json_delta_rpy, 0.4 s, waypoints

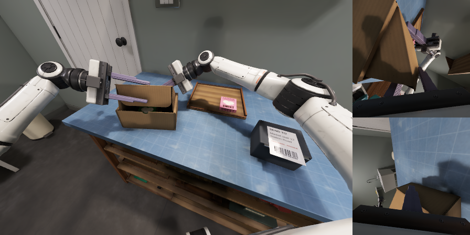R 651 -28 74, 20 81 -55, -45 -42 -79, 0. L 525 8 153, -16 -96 -24, 51 -29 81, 49. Base. Head -13 41. Camera 152 -18 353, 73 -16 -66, -22 -98 0

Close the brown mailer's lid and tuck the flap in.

{"right": {"position": {"x": 0.1, "y": 0.0, "z": 0.0}, "rotation": {"roll": 0.0, "pitch": 0.0, "yaw": -0.1}}, "left": {"position": {"x": -9.0, "y": 2.3, "z": -14.1}, "rotation": {"roll": 0.1, "pitch": 0.5, "yaw": 0.0}, "grip": 0.37}}
